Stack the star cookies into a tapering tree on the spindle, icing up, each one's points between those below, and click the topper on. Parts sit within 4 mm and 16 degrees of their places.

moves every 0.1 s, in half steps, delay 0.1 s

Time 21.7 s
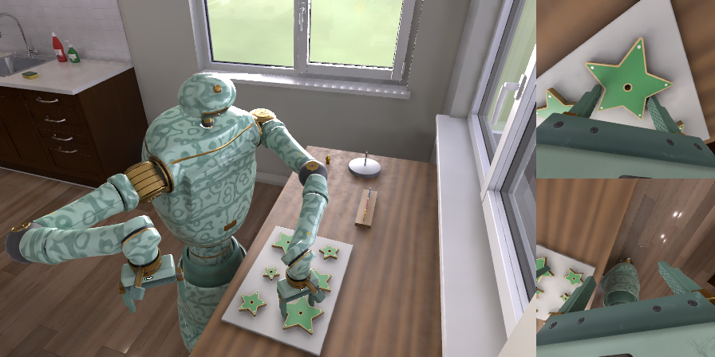C534 R428683387499600500404499471110e358642398 L515733416500600500408500460078e530657483

L499500502500500500497
hold
L500498500500500500497
hold
L500492503
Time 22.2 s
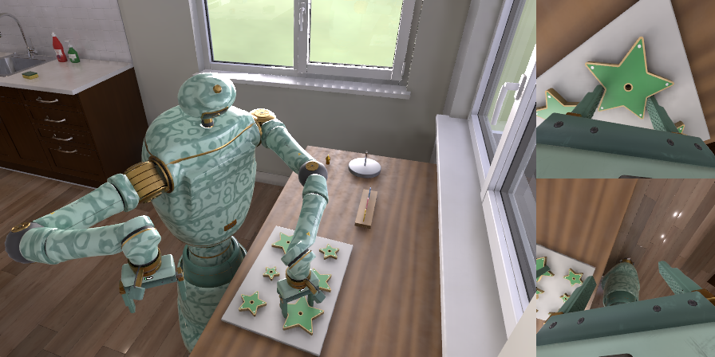C534 R429683387499600500404499471110e358642398 L515733416500600500408500460075e530657483

L502480507500498500497
L507458516
L514436533500494500500
L523424553500492500500e564434545
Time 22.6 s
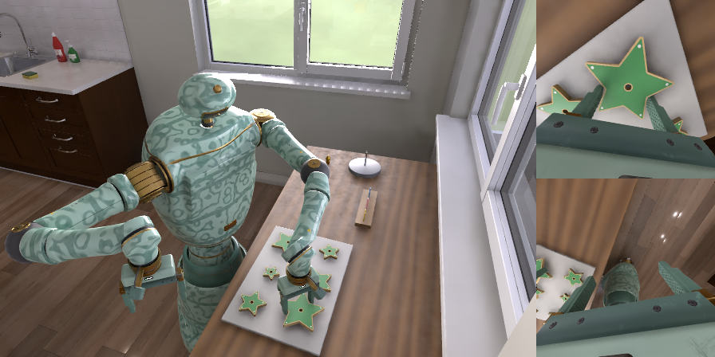C534 R428683387499600500404499471110e358642398 L515729417500600500409500459075e533654484

L531424573500488500500
L537432583500486500500
L541440592502486501500
L543454598502486501500
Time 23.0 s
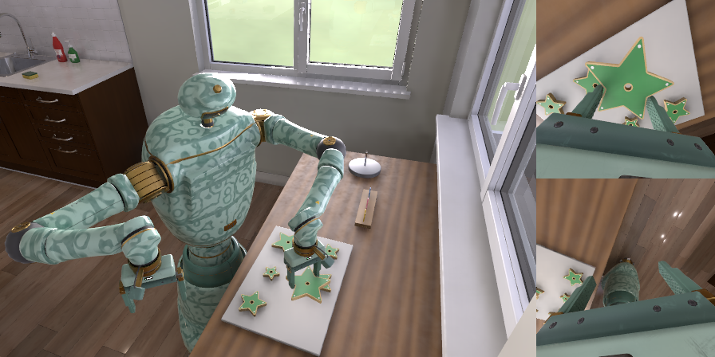C534 R429683387499600500404500471110e358642398 L521714430500600499412500452075e547641496

L545470603503484500500
L548482608503482500500
L549488609502482501500
L548494608502482501500
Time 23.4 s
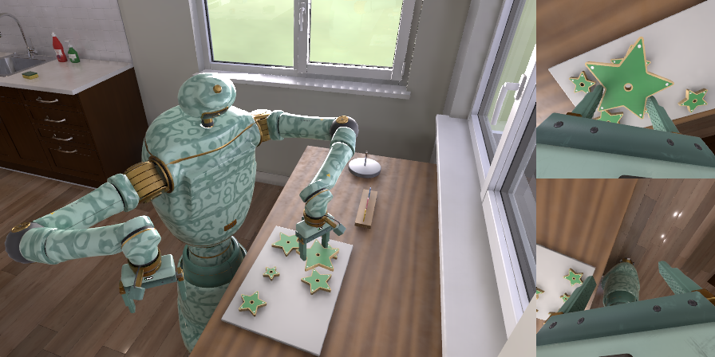C534 R428683387500600500404500471110e358642398 L530707451500600500418500443075e559633515

L549496609503482500500
L549498609503482500500
L551500610500482500500
L548500611500484500500
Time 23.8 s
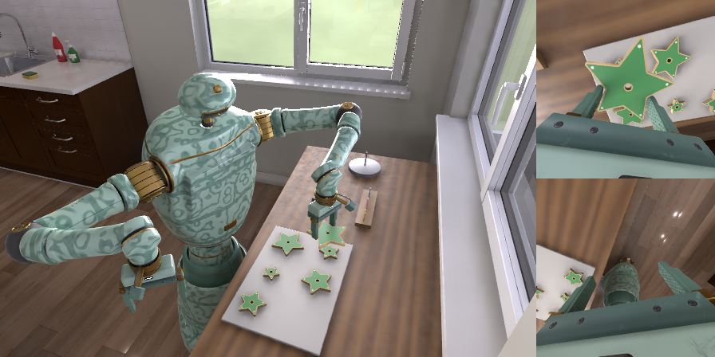C534 R429683387500600500404500471110e358642398 L540706473500600500426500433075e565632539

L548500611503484500500
L549500609503482500500
L549500609503482500500
L550500612501482498500
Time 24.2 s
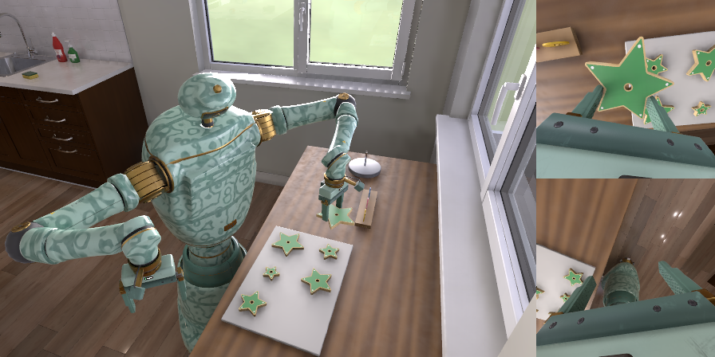C534 R429683387500600500404500471110e358642398 L550706496500600500435500424075e564634565

L548500611501482498500
L550500612502482501500
L550500612502482501500
L548500611501482498500
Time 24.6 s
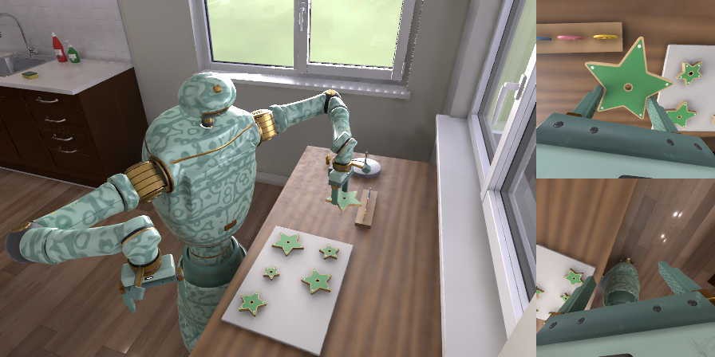C534 R429683387500600500404500471110e358642398 L560706518500600499445499417075e555641590

L548500611501482498500
L548500611503482500500
L550500612503482500500e435538553
L550500612503482500500
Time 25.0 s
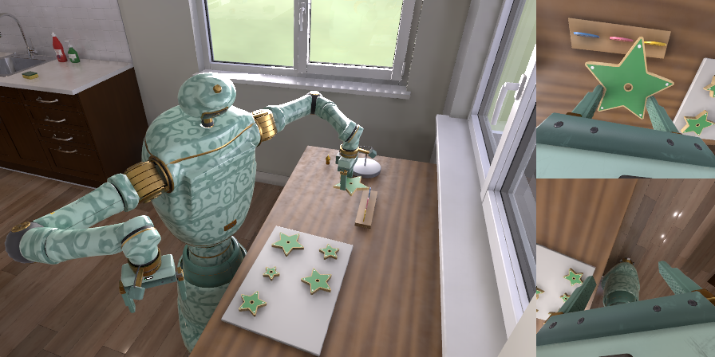C534 R428683387500600500404500471110e358642398 L570706540500600499456499410075e541648607

L548502611500484500500
L548500611501484498500e453522528
L548500611503482500500e462522520
L548500611503482500500e474518512
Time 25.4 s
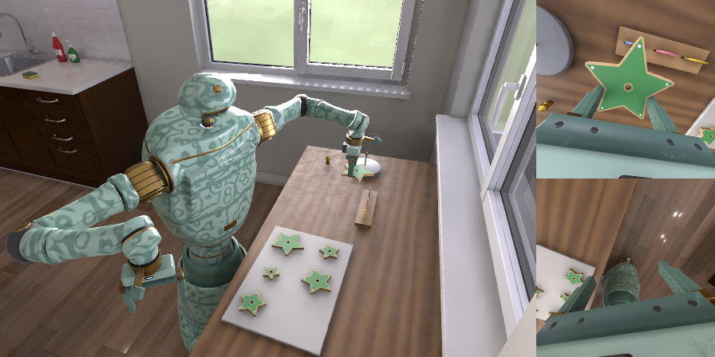C534 R429683387499600500404500471110e358642398 L580706563500600499467499406075e529655615

L548500611503482500500e484512507
L548500611501482498500e488508505
L548498611501482498500e497506500
L547500609501482498500e505502497
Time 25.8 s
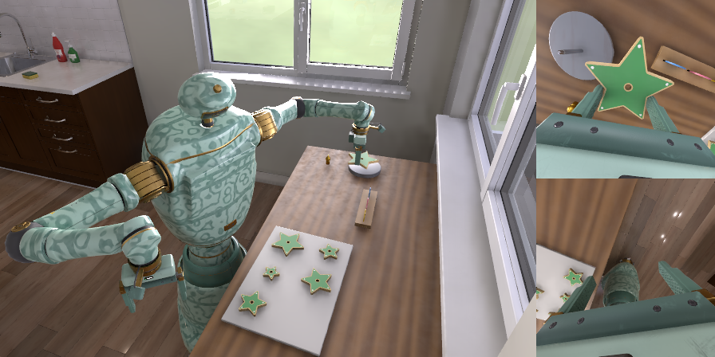C534 R429683387499600500404499471110e358642398 L590706585500600499479499402075e525658616

L545500603503484500500e515498492
L536500585503488500500
L525498560501490498500
L513498534
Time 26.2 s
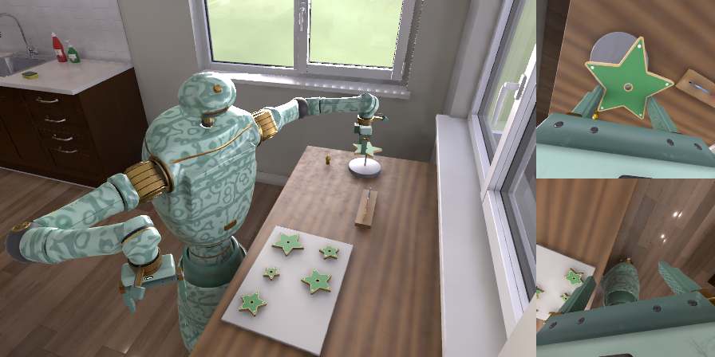C534 R429683387499600500404500471110e358642398 L599706605500600500490500401075e528657615

L506498515
hold
hold
hold
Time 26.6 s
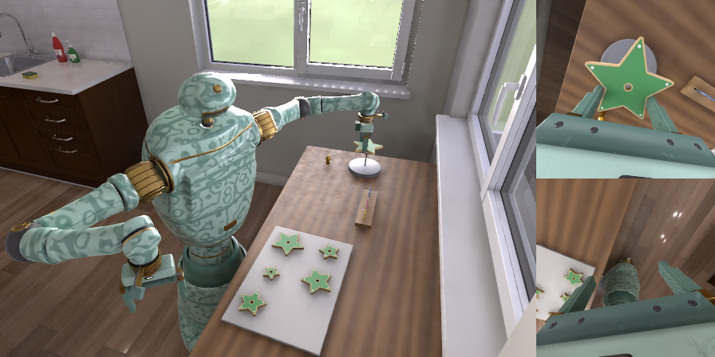C534 R429683387499600500404499471110e358642398 L601706610500600500493500400075e529657615

L503500497500502500500
L504502493
L502506494500502500500
L500514500
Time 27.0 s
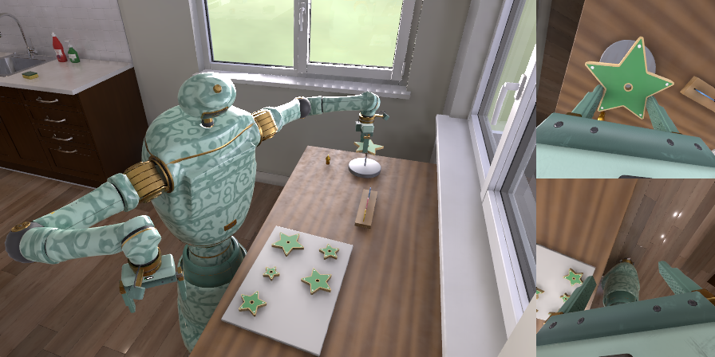C534 R429683387499600500404499471110e358642398 L601706609500600500491500400075e529656614

L499520502
L500528500
L500550500e500516497
L500570500e501520496
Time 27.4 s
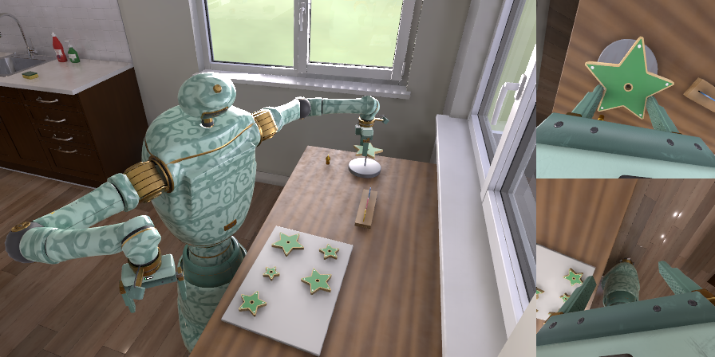C534 R429683387499600500404499471110e358642398 L601712609500600500491500400075e529657614

L502584501e502518494
L502580501e505512494
L502552501e504506495
L502522501e503506497
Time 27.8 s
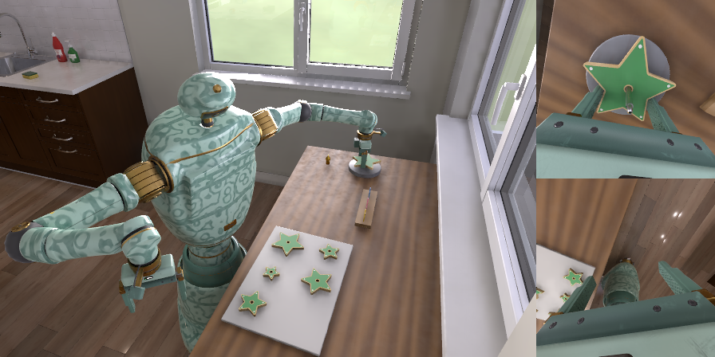C534 R428683387499600500404499471110e358642398 L601728609500600500491500400075e530660613

L501504498e501504498
hold
hold
hold
L502502501
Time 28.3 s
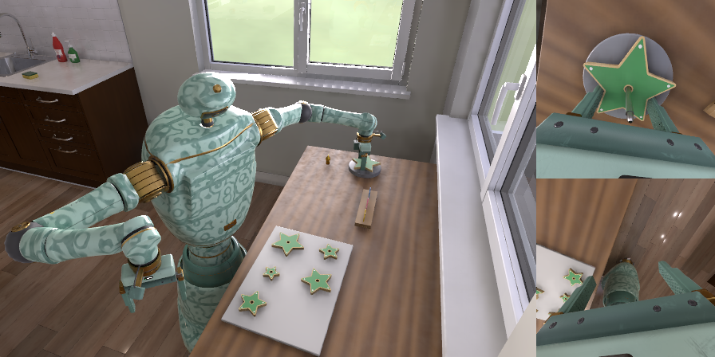C534 R428683387499600500404499471110e358642398 L601729609500600500491500400075e530661613

L502506501
hold
hold
hold
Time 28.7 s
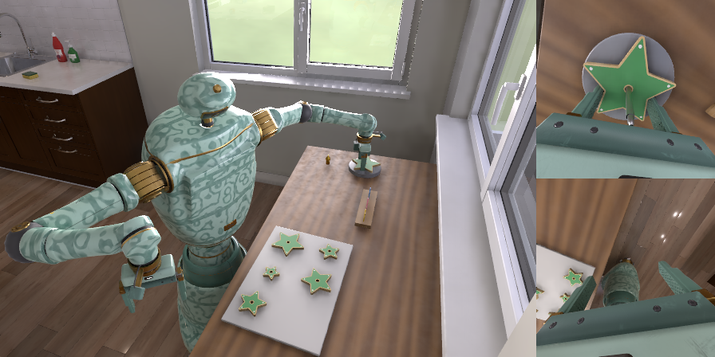C534 R428683387499600500404499471110e358642398 L601731609500600500491500400075e531661613

L500500500
hold
hold
hold
L500498500500500500512
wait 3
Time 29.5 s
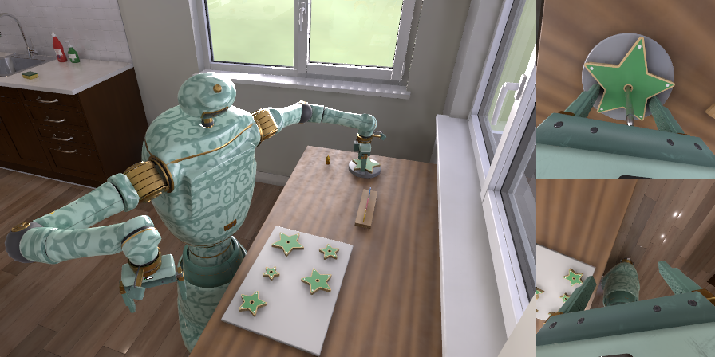C534 R429683387499600500404499471110e358642398 L601730609500600500491500400087e531661613

hold
L499490502
L500474500
L500446500
L500418500
L499406492e496488505
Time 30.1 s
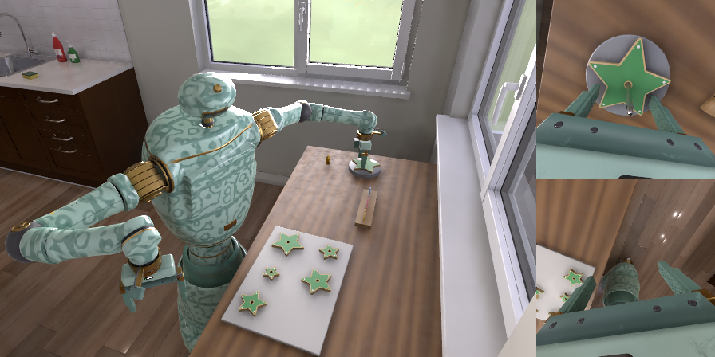C534 R429683387499600500404499471110e358642398 L601725609500600500491500400087e530660613

L498410477500502500500
L499430452500504500500
L498458425
L494480401500506503500
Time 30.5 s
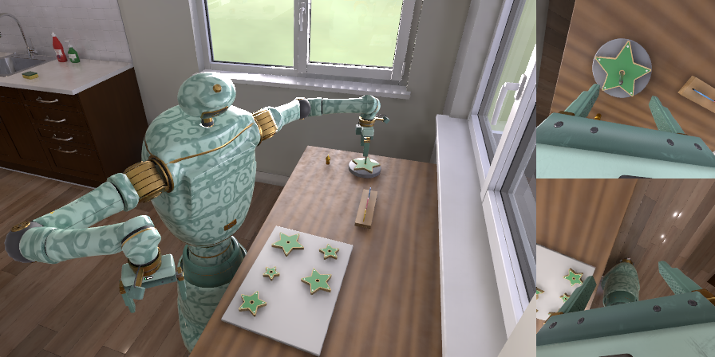C534 R428683387499600500404499471110e358641398 L601707604501600500490500401087e529657614

L490494390499506502497e520488488
L484498385500508500500e523492485
L481500382500508500500
L475500383497508500500
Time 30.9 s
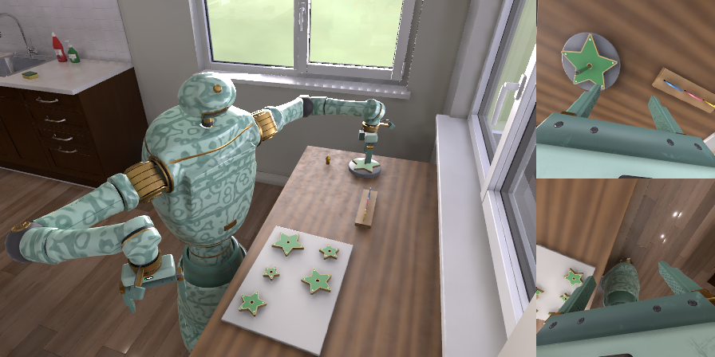C534 R429683387499600500404499471110e358642398 L600705582500600501486501401084e534654612

L470500386497506500500
L464500387499506502500
L459500387499508502497
L453500391497508500500
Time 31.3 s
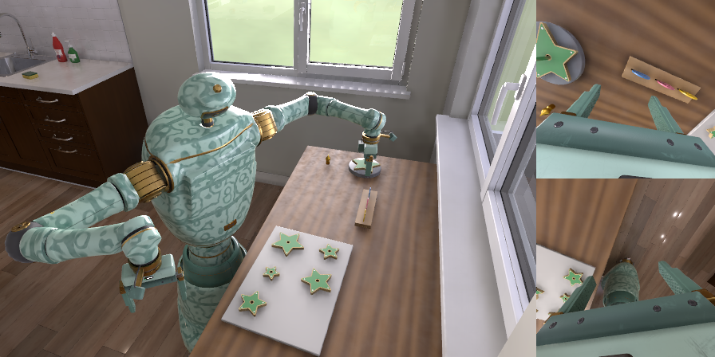C534 R429683387499600500404499471110e358642398 L594705559500600501481501402084e540649607

L448498394497508500500
L441498399499508502500
L436500402499508502500
L428500406497508500500e539476454
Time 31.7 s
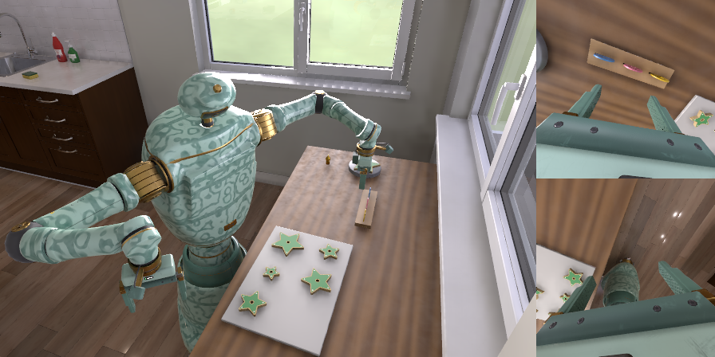C534 R429683387499600500404499471110e358642398 L583705537500600501475501403081e548644599

L422500409497508500497e536470447
L419498416500508500500
L413500420499508502500
L408502426499508502500
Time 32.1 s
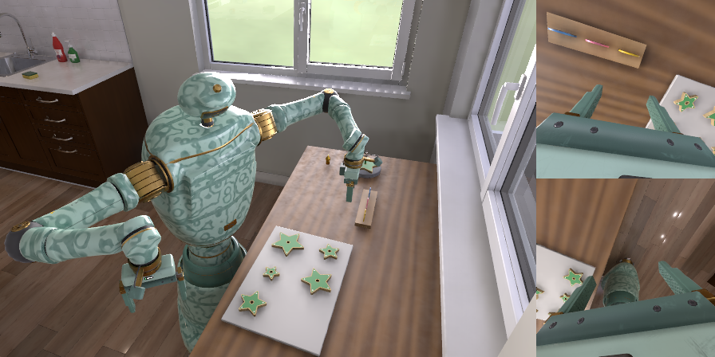C534 R428683387499600500404499471110e358641398 L567705518501600501470501405078e556639588

L404502430499508502500
L401506435497508500500
L398510441497508500500e523472404
L396518447499508502500e519478393
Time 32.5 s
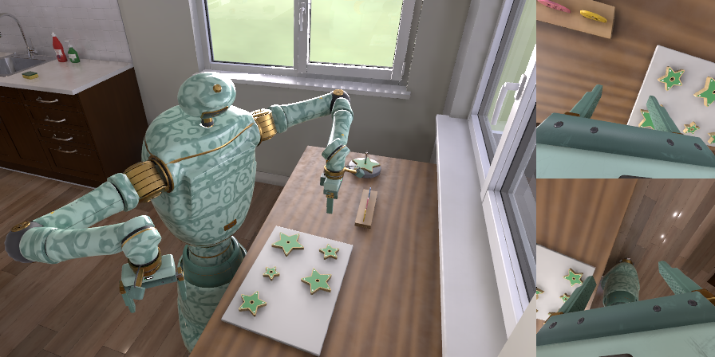C534 R429683387499600500404499471110e358641398 L548706503501600501465501406078e563634572

L396524452499508502500
L397536455499506502500
L397544461499506502500
L403552466499506502500
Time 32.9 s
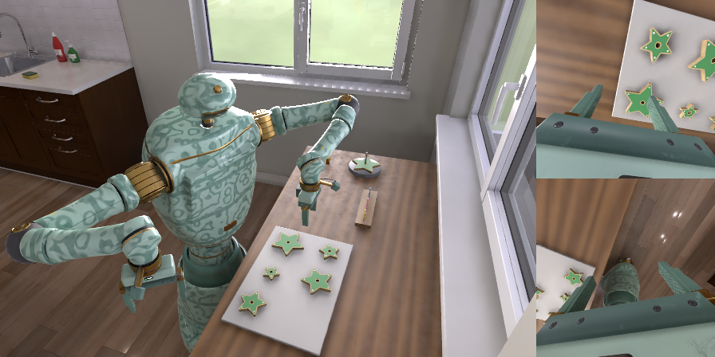C534 R429683387499600500404499471110e359642398 L527711493501600501460501408078e566631548

L411554472499506502500
L433546480
L453532487
L477516494497502500500
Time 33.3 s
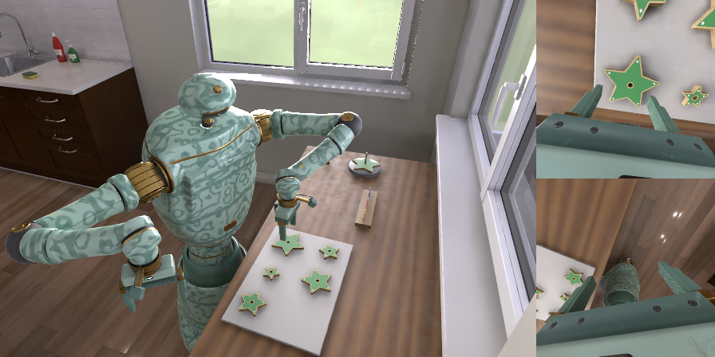C534 R429683387499600500404499471110e359642398 L509721488501600501457501410078e563637525

L491506498
hold
hold
L502516501
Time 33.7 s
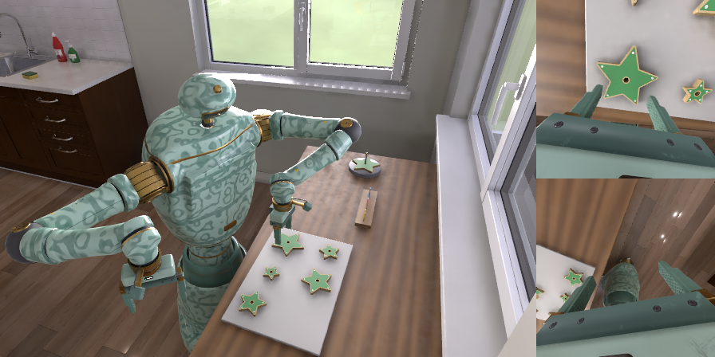C534 R429683387499600500404499471110e359642398 L506724487501600500456500410078e562639522

L503530505500502500500
L503532505
L502526501
L500520500
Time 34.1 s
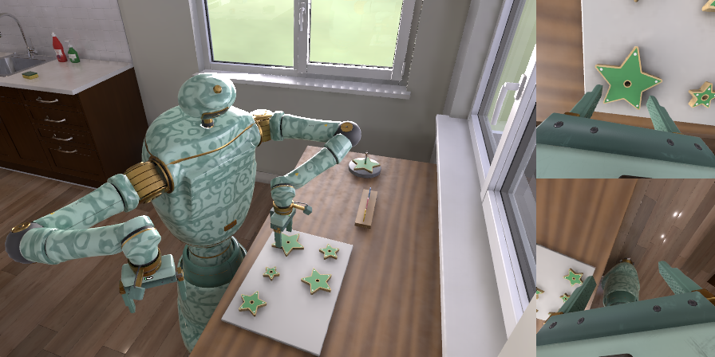C534 R429683387499600500404499471110e358642398 L507728487500600500455500411078e562643522

L500514500
L500510500
L500508500
hold
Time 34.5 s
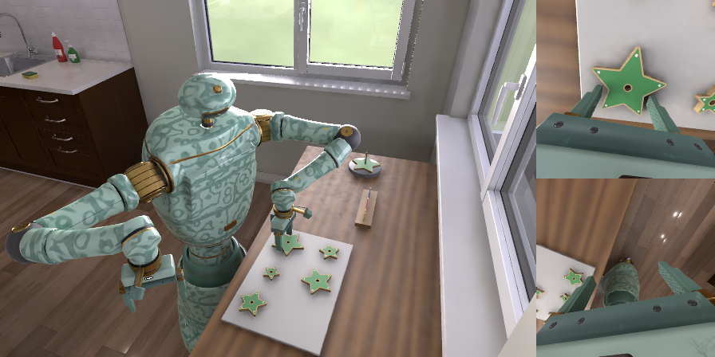C534 R429683387499600500404499471110e358642398 L507732487500600500455500411078e562646522

hold
hold
L499498502500500500497
hold
L500500500500500500497
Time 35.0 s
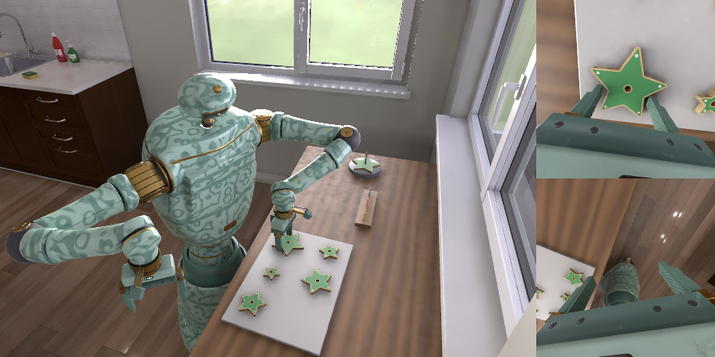C534 R429683387499600500404499471110e359642398 L507732487500600500455500411076e562647522

L500500500
L500500500500500500497
hold
L499498502500500500497
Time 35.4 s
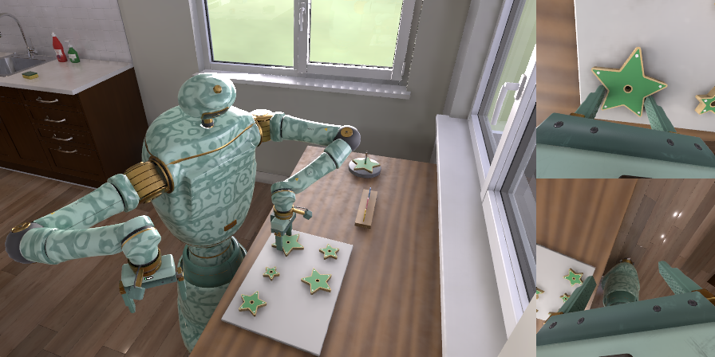C534 R429683387499600500404499471110e359642398 L507733487500600500455500411070e562647522

hold
L500500500500500500497
L500500500
L502494501500500500497
L503486503
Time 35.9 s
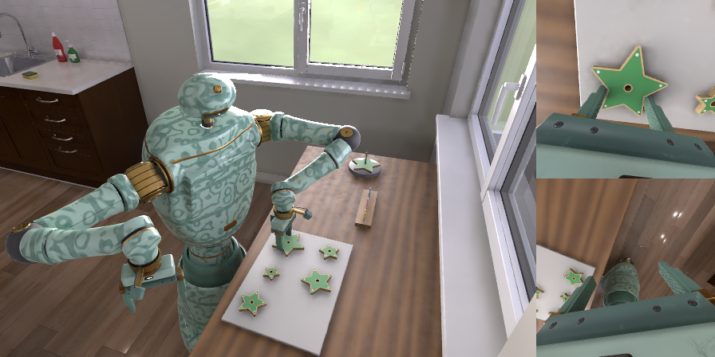C534 R429683387499600500404499471110e359642398 L507733487500600500455500411067e562647522

L512472505500498500500
L526458506500496500500
L544444513500492500497
L563432519500490500500
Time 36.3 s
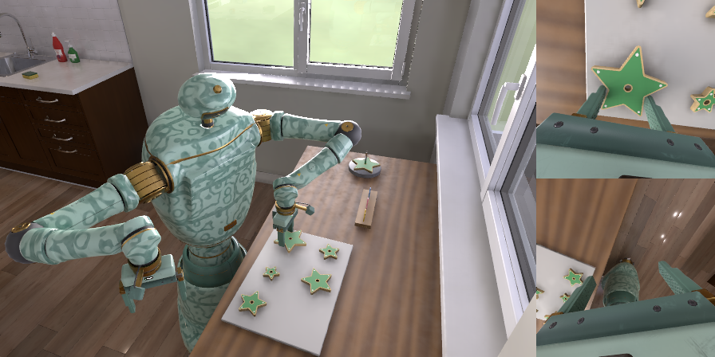C534 R428683387499600500404499471110e359642398 L510727488500600500456500410066e563642525

L578432526500488500500
L589438530500484500500
L595446536500482500500
L599456541501482498500
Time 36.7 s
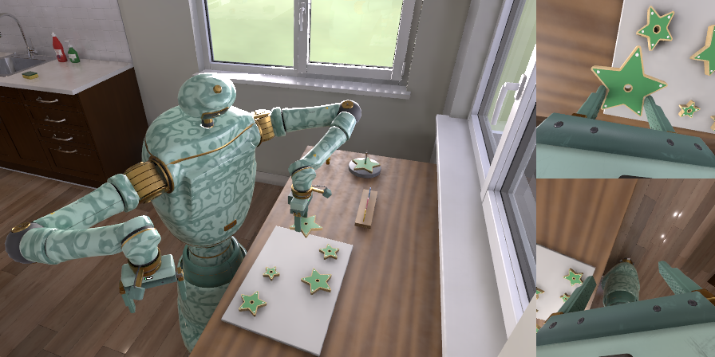C534 R428683387499600500404500471110e358642398 L525714493500600500465500406066e566632546

L602466546501482498500
L604476553501480498500
L605486559501478498500
L601492563503478500500
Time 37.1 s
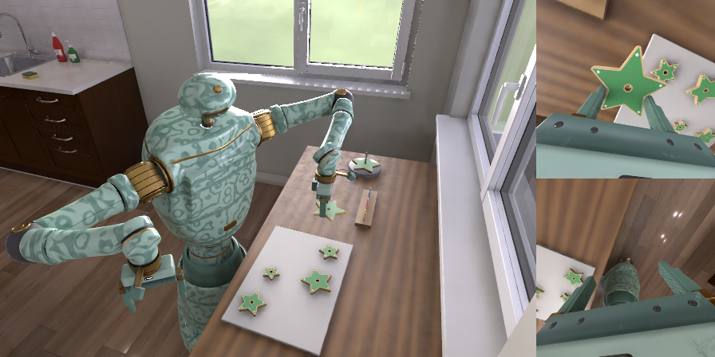C534 R428683387500600500404500471110e358642398 L545706501500600499477499403066e563632570

L598496569503478500500
L593498575501478498500
L588500582501478498500
L584500586501478498500
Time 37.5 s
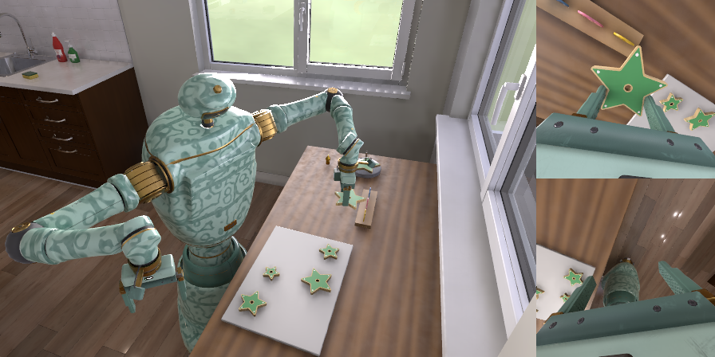C534 R429683387499600500404500471110e358642398 L565705515499600499493499400066e557638586

L580500591503478497500
L574502596503476497500
L566502599503476500500
L559500604503478500500
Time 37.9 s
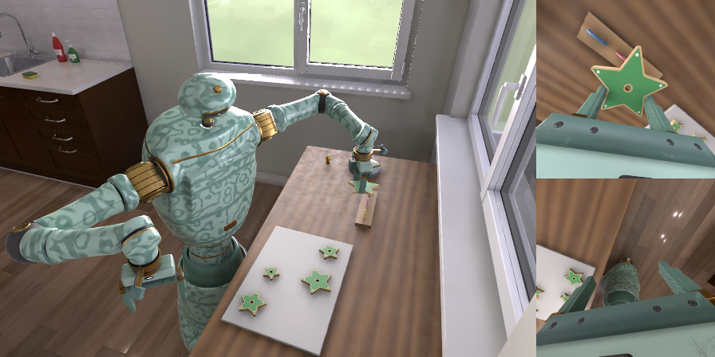C534 R429683387499600500404500471110e358642398 L582705533500600499509499400066e549644598

L554500607501478498500
L548500611501478498500
L541500613503478500500
L537500615503478500500e467524524
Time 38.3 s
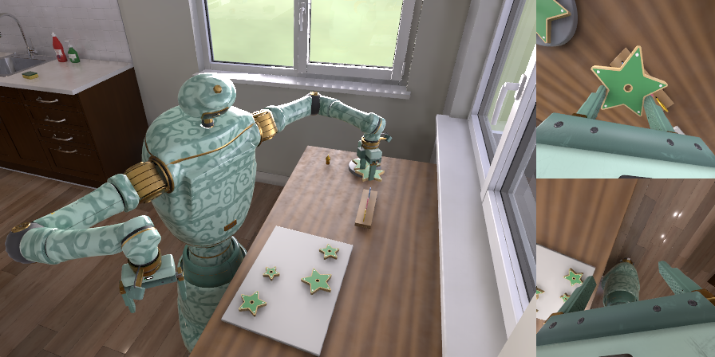C534 R429683387499600500404500471110e358642398 L593705555500600499525499403066e542649606

L530502617503480500500e468528523
L525502617503480500500e471522520
L519502618503480500500e473520517
L516498618503480500500
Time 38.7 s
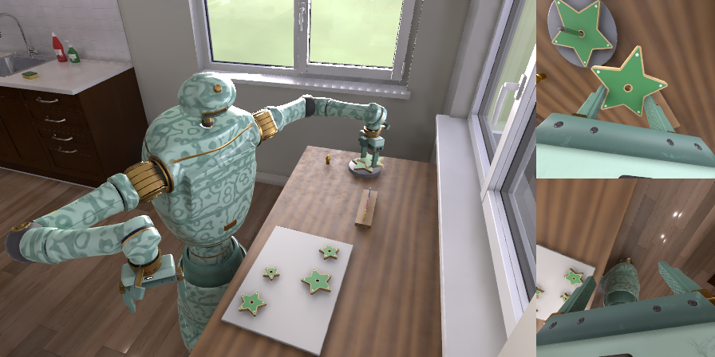C534 R429683387499600500404499471110e358642398 L599705578499600499539499408066e535654611

L511500608503482500500
L508500593503484500500
L503500571503488500500
L500498547
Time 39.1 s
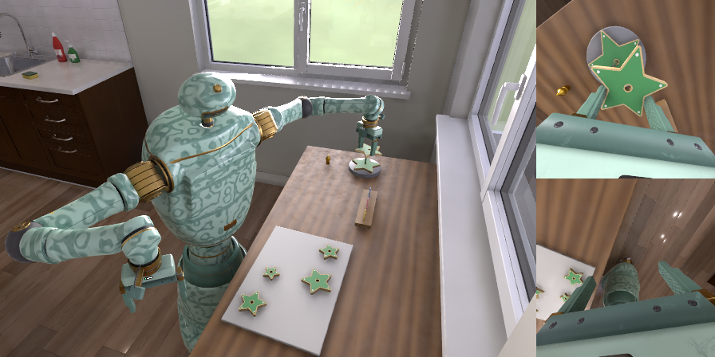C534 R429683387499600500404499471110e358642398 L602705600499600499550499413066e531656613

L499500526501496498500
L501498511501498498500
hold
L500498500
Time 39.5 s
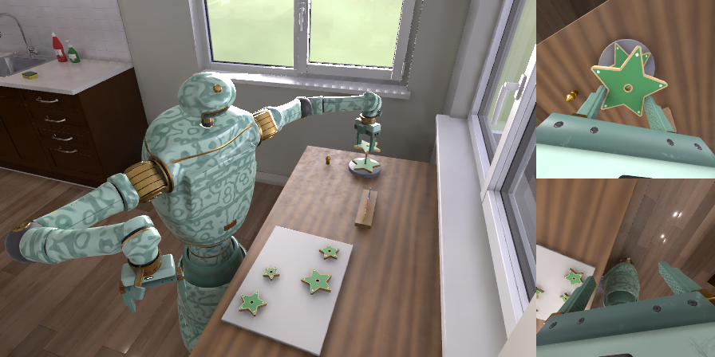C534 R429683387499600500404499471110e358642398 L602705606500600499553500415066e530656614

hold
hold
L500510500e501506498
L502522501500502500500e500512497
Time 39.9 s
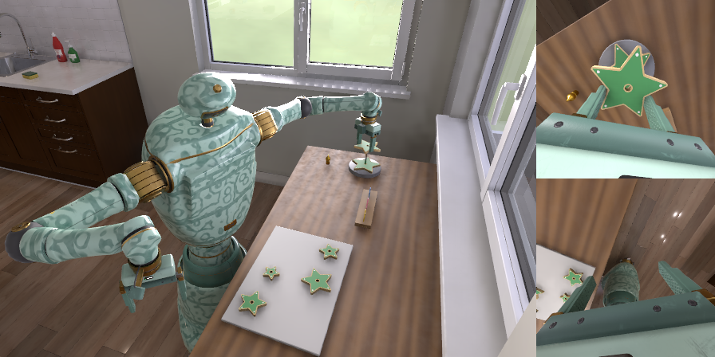C534 R429683387499600500404499471110e358642398 L602705606500600500553500415066e530656614

L500528503
L499530502
L500544500
L500560500
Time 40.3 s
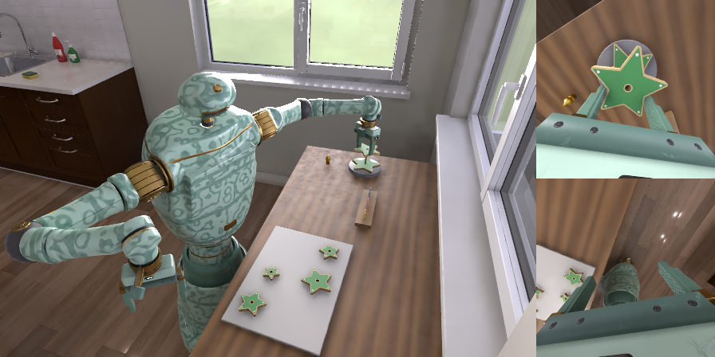C534 R429683387499600500404499471110e358641398 L602711606500600500552500415066e530658613

L500570500e501516496
L502566501
L500544500
L502520501
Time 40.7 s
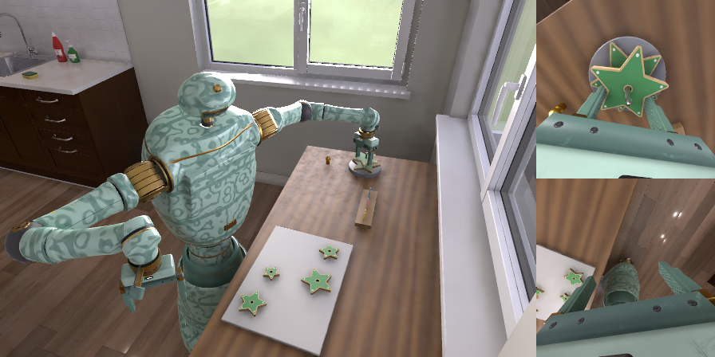C534 R428683387499600500404499471110e358641398 L602724606500600500552500415066e531660612

L500506500
hold
hold
hold
L500498500500500500512
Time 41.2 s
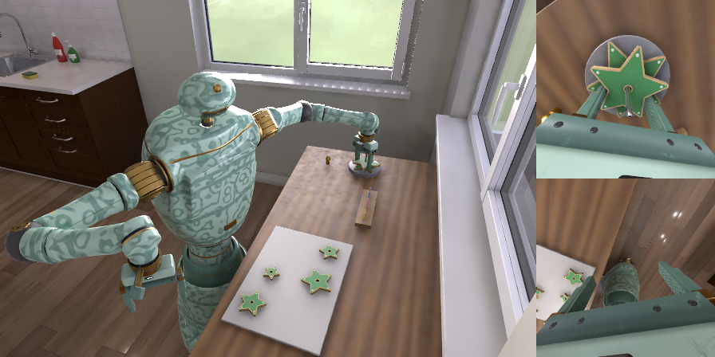C534 R429683387499600500404499471110e358641398 L602727606500600500552500415066e531660612

hold
hold
hold
L500498500
L500490500
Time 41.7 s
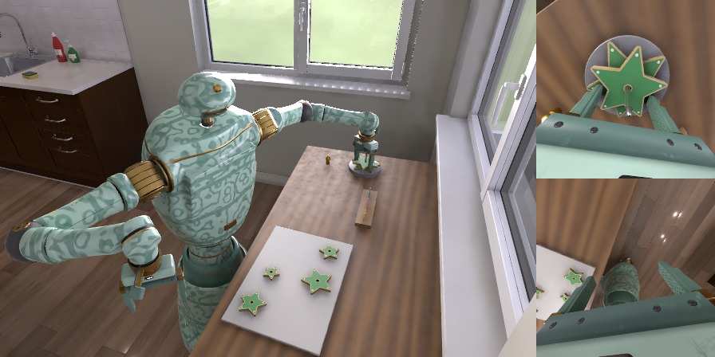C534 R429683387499600500404499471110e358641398 L602727606500600500552500415078e531660612

L499476502
L499454502
L497434497e496496505
L492424485500504500500
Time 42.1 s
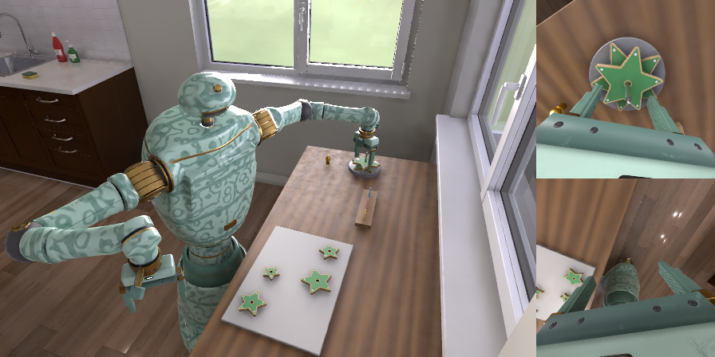C534 R429683387499600500404499471110e358641398 L602720606500600500552500415078e531659613

L486426470500508500500
L476442448500512500500
L467462428500516500500e492496506
L459482408500522503500e495500503
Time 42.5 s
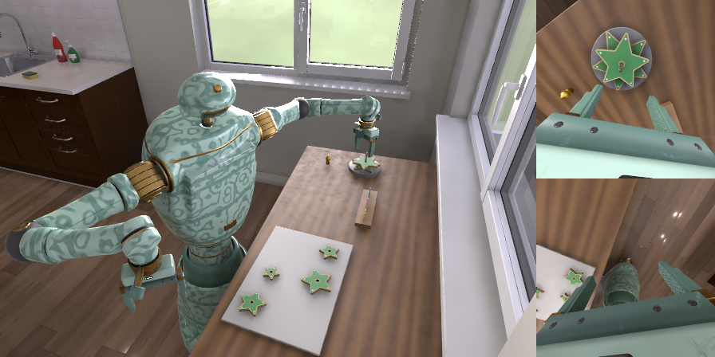C534 R429683387499600500404499471110e358642398 L599707598501600500547500411078e529658615

L455494397500524503497e499496502
L451500391499526502500e503494500
L449500390499526502500e508494496
L449502390499526502500e518490491
